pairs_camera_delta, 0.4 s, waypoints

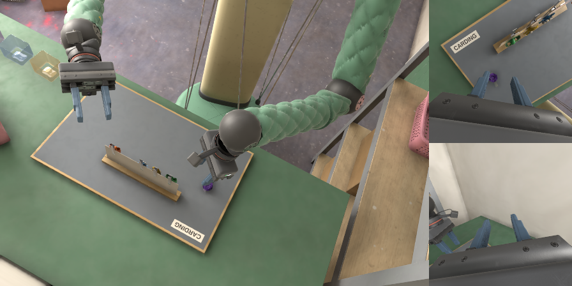R -249 -60 708, 28 88 -39, -92 12 -38, 45. L -28 73 873, -39 47 79, -31 -88 37, 46. Camera 1749, 16 -46 -87

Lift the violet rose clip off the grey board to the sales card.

R: position x=+0 y=+0 z=+0 | L: position x=+16 y=+25 z=+38 rotation rx=+0.6 ry=+1.9 rz=-6.0
